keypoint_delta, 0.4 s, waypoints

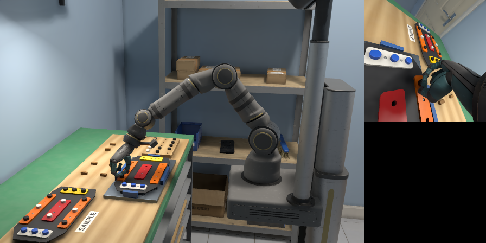R -208 564 1168, -1 100 0, -82 -1 -58, 0, tips 15 34 88, 18 42 89, 5 36 59. Base. Camera 608, 0 30 96, 100 -1 0

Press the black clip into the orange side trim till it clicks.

R505488509508500504498500497t499490504i496512503m500500504 B500500500
